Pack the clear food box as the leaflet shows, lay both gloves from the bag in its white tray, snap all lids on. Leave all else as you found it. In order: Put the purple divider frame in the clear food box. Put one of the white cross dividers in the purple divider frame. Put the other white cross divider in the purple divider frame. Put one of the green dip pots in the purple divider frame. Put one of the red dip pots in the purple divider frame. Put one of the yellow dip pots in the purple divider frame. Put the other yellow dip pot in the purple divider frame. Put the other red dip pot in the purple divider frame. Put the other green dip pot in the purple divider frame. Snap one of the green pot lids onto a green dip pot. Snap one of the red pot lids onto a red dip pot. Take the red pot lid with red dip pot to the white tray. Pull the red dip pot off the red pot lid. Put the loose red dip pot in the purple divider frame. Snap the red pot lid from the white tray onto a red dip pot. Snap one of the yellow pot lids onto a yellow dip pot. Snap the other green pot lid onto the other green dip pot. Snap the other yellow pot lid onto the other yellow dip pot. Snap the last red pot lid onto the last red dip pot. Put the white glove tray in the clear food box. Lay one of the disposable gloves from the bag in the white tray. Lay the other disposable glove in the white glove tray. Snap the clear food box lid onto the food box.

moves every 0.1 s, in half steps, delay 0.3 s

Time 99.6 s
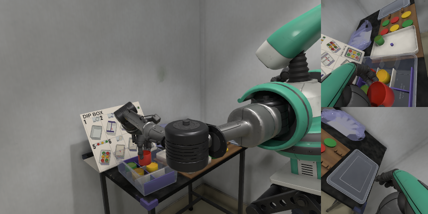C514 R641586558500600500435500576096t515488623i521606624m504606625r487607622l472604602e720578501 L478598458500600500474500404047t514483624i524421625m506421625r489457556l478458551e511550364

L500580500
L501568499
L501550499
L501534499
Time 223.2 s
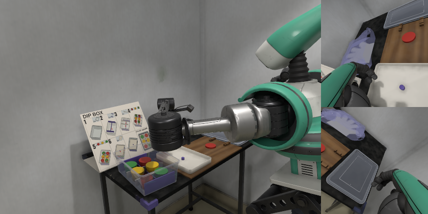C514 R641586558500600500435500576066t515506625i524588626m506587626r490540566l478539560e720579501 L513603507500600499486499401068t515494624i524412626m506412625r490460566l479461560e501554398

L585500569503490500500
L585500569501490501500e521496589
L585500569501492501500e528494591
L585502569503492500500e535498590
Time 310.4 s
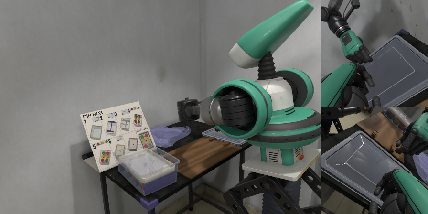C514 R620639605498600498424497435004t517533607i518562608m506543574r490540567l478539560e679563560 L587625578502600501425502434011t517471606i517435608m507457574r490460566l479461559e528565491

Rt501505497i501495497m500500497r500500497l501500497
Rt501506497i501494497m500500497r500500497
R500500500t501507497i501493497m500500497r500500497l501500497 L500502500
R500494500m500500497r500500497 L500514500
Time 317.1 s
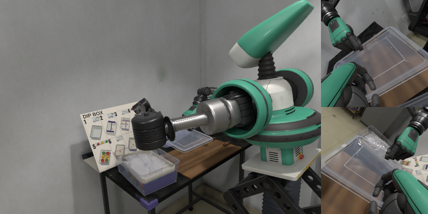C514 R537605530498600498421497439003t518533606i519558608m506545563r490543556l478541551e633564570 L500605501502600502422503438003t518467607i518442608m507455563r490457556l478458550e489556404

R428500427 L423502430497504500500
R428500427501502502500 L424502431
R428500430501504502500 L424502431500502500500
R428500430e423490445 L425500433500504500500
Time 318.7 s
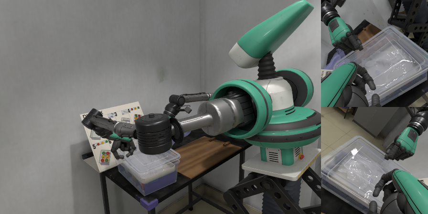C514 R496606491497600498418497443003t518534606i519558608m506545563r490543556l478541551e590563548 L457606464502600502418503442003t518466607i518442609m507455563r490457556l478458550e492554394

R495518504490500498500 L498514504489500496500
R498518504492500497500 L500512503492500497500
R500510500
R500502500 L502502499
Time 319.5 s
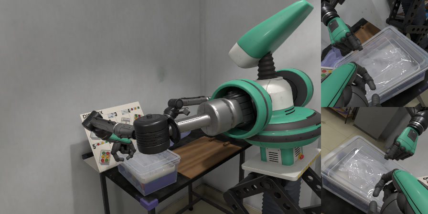C514 R495610491500600491418495443003t518534606i519558608m506545563r490543556l478541551e590567547 L457609464504600495418500442003t518466607i518442609m507455563r490457556l478458550e491556398

hold
R502500499
hold
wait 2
R500504500498500501500 L500502500498500501500
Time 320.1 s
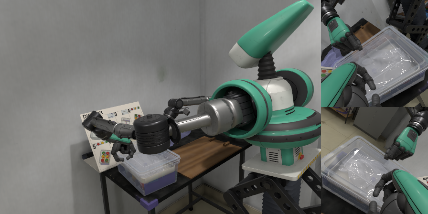C514 R495610491500600491418495443003t518534606i519558608m506545563r490543556l478541551e590567547 L457609464504600495418500442003t518466607i518442608m507455563r490457556l478458550e491556398

R500510500 L498506501496500501500
R500510500497500500500 L498506501
R497506500 L497504500
R500502500 L500504500
R503500500 L501502502
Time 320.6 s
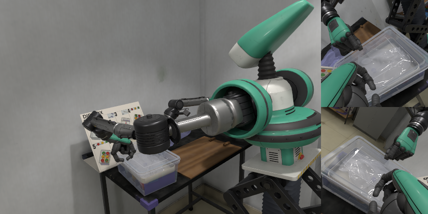C514 R495611491499600490418494443003t518534606i519558608m506545563r490543556l478541551e590567547 L457610464504600493418499442003t518466607i518442608m507455563r490457556l478458550e491556398

R504500502 L504500502
R506500500
R503500497 L503500497
R500500497 L499500496
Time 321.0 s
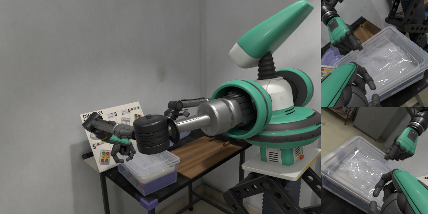C514 R495612491499599489418494443003t518534606i519558608m506545563r490543556l478541551e591568547 L457611464504600493418499442003t518466607i518442608m507455563r490457556l478458550e491556399

R499502498 Le500492500
R498502501 L498500501
Rt501506498i501492495
hold
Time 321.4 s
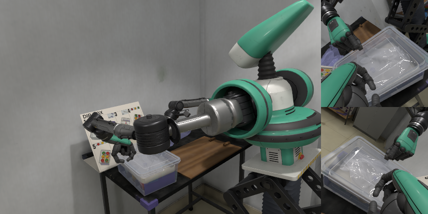C514 R496612491499599489418493443003t518534606i519558608m506545563r490543556l478541551e591568547 L457611464504600493418499442003t518466607i518442608m507455563r490457556l478458550e491556398

hold
hold
R500504500 L500504500
R500508500 L500508500
R501512502 L500510500
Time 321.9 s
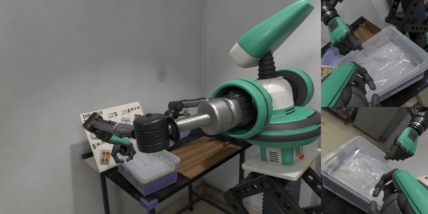C514 R495613491500599489418494443003t518533606i519558608m506545563r490543556l478541551e591568547 L457611464504600493418499442003t518466607i518442609m507455563r490457556l478458550e491555399

R500514500 L500514500
R500518500 L500516500
R500510500 L499510498t500492496i502508495
hold
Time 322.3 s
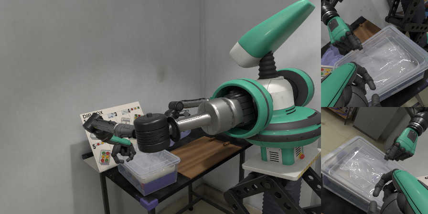C514 R496614491499599490418493443003t518534606i519558608m506545563r490543556l478541551e591569547 L457612464504600493418499442003t518466607i518442608m507455563r490457556l478458550e491555399

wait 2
R498514501 L500512500
R498518501 L499516498
L499516498
hold
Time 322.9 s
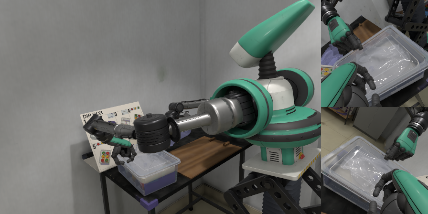C514 R496614491499599489418493443003t518533606i520558607m506545563r490543556l478541551e591569547 L457613464504600493418499442003t518466606i519442607m507455563r490457556l478458550e491556399

hold
R500512500t500503499i500496498 L499510498t499496499i500504499
R500506500t500501500i500499500 L500506500t500500501i500501500
R500502500t500499500i500501500 L500504500t500501500i500499500
R500500500t500498500i500502500 L500500500t500502500i500498500
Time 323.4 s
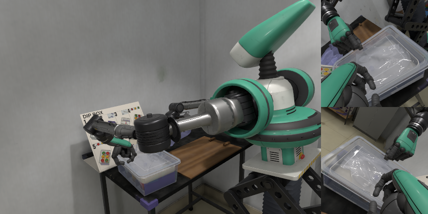C514 R496615491499599489418493443003t519533606i520558607m506545563r490543556l478541551e591570547 L457614464503600493418499442003t518466606i519441607m507455563r490457556l478458550e491556399

R500498500t500497500i500503500 Lt500503500i500497500
R502494499t500496500i500503500 L500494500t500503500i500497500
R503474500t499496500i499506500m500499505r500499502l500499504 L502476499t500504500i499494500m500501504r500501502l500501501
R504454499m500498507r500498506l500499503 L502454496m500502507r500502506l501502505
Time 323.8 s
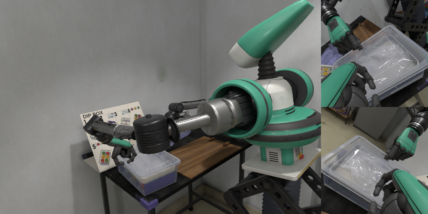C514 R496615491500599490418494443005t518532606i519560607m506545563r490543556l478541551e591570547 L457614464504600493418499442005t518468606i519440607m507455563r490457556l478458550e491556399

R516442491i498504501m500498508r500499504l501498505e502468514 L502440485m500502508r500502504l500502504
R531436484m500500506l500500503e507464520 L505436469m500500506r500503504l500502506
R543430479r500500502l500500503 L509432455m500500504r500502504l500501504
R547430475m500500502l500500503 L509430447l501500504
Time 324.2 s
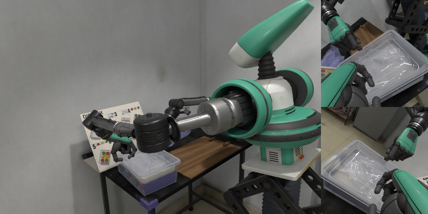C514 R496608491499599489418493443012t518528606i518566607m506543569r490541560l478540554e591568548 L457607464504600493418499442012t518472606i518434607m507456568r490459559l479460554e491555398

R541442477r500500502l501500502 L507442454
R531458484m500500501r500500502 L505458466r500500502
R516478491r500500502l501500501 L501478483r500499501
Rr500500502 L500492494r500499501
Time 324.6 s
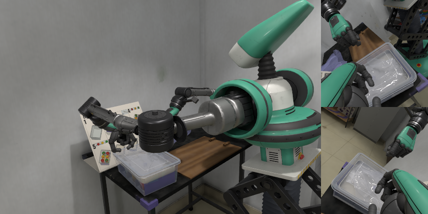C514 R505594486499599489418493444013t518527606i517567608m506543573r490541563l478540558e594560552 L459593454503600493418499442012t518472606i518434607m507457574r490461564l479461559e494551391

Rl500499501 Lr500499501
Rr500499501
Rr500499501
hold
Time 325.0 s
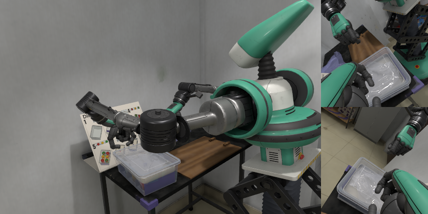C514 R508590484499599489418493444013t518527606i517567608m506543574r490541565l479540559e595558554 L459589450504600493418499442012t518472606i518434607m507457574r490460565l479461559e496550388

hold
hold
hold
hold
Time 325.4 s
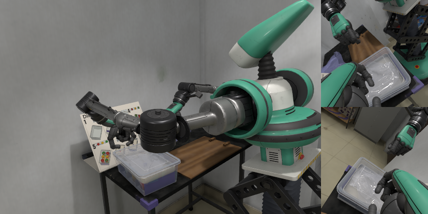C514 R508590484499599489418493444013t518527606i517567608m506543574r490540566l478539560e595558554 L459589450504600493418499442012t518472606i518434607m507457574r490460566l479460559e495550388

hold
hold
hold
hold
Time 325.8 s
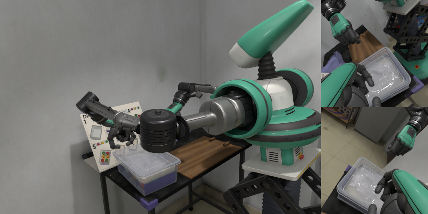C514 R508590484499599489418493444013t518527606i517567608m506543574r490540566l478539560e595558554 L459589450504600493418499442012t518472606i518434607m507457574r490460566l479460559e495550388

done
